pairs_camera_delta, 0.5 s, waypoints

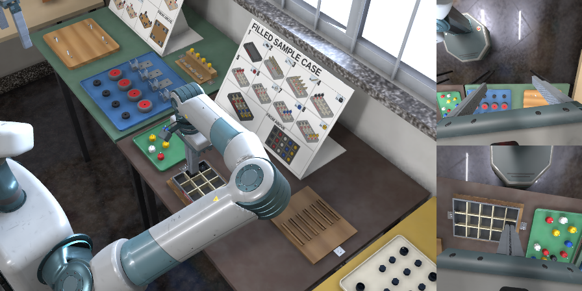R -71 63 1359, 1 68 74, -60 -59 55, 2. L -600 -330 1415, 1 68 74, -70 -52 49, 128. Base. Camera 1093, -1 -68 -74

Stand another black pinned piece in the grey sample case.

R: position x=+0 y=+5 z=+5 rotation rx=+0.2 ry=+0.4 rz=+0.4 grip=-2 | L: position x=+0 y=+0 z=+0 rotation rx=+0.1 ry=-0.2 rz=+0.2 | base forward=+0 left=+0 turn_left=+0.0
